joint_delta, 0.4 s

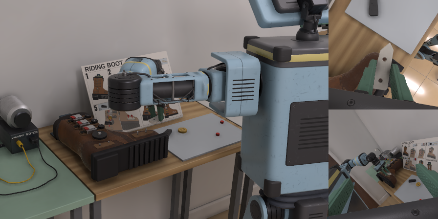R joints 46 48 5 123 -55 70 -3, 343 -205 486, 12 99 -7, 93 -14 -35, 110. L joints 90 101 -90 134 -89 67 -18, 283 398 171, 18 -22 -96, -76 -65 0, 24. Torso joints 512. Base. Camera -1331 857 978, 87 -26 -42, -27 -96 5

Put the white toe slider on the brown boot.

R505501501501501500503500 L496554490394604542114490 T498
